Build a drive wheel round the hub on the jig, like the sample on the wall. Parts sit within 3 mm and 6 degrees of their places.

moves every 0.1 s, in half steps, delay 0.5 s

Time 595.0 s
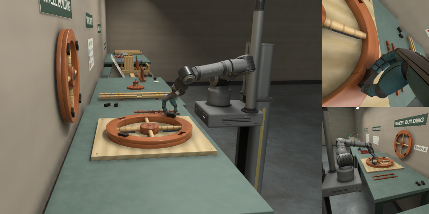C515 R508594595514599509422506562034t513514604i518561605m504562605e596536607

R500502503485500511500
R503502505480500514500e531480519
R502504507481500513500
R503506505486500509500e517476517
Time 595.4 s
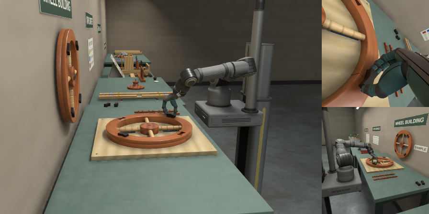C515 R508594595509599513421499562034t513514604i518561605m504562605e598539606

R502508504
hold
R499502502
hold
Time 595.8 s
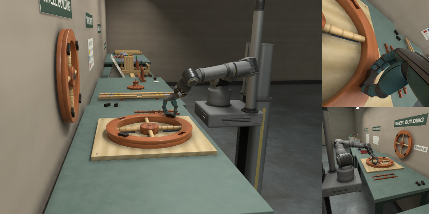C515 R508594595503600506421499562034t512514604i518561605m504562605e601538607

hold
R499500502t502514497i499491498m500495499
R499502502t501500500i500499500m500499500
Rt500499500i500501500m500501500
